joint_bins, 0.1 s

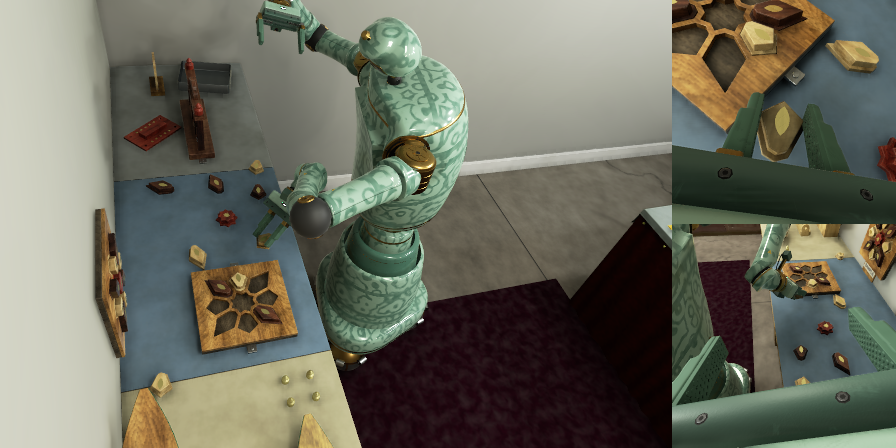R joints 66 62 -10 116 -75 100 -74, 396 -229 387, 0 92 -40, 97 10 23, 110. L joints 105 34 -122 136 94 -142 20, 460 227 72, 62 49 -62, 62 -79 -1, 37. Torso joints 242. Base. Camera 550 1148 1161, -20 -65 -73, -98 14 14

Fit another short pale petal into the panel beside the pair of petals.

128 128 128 128 128 128 127 255 124 149 134 128 94 155 85 62 128 128 128 128
